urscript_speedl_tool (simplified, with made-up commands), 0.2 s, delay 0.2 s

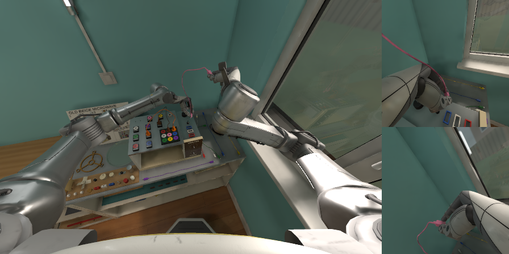R 88 243 485, -55 34 76, 78 -11 61, 1, tips 16 37 134, 18 61 136, 7 49 69, -11 47 61. L -1 529 564, 39 87 -29, -58 0 -81, 0, tips 17 -39 134, 17 -61 135, 7 -48 68, -11 -47 60. Base. Head 0 49. Camera 1635, 0 75 66, 100 0 0

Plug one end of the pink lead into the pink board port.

right: speedl(in_tool([-0.195, -0.110, -0.019, -0.14, 0.10, 0.19]), a=5)
right: rq_move(255)
right: set_thumb([0.002, 0.014, -0.005])
right: set_index([0.002, -0.007, -0.003])
right: set_middle([0.000, 0.000, 0.000])
right: set_ring([0.000, 0.000, 0.000])
left: speedl(in_tool([-0.045, 0.118, -0.046, 0.03, -0.01, -0.07]), a=5)
left: rq_move(254)
left: set_thumb([0.000, 0.000, 0.000])
left: set_index([0.000, 0.000, 0.000])
left: set_middle([0.000, 0.000, 0.000])
left: set_ring([0.000, 0.000, 0.000])
set_base([0.000, 0.000, 0.00])
set_head([0.00, 0.00])
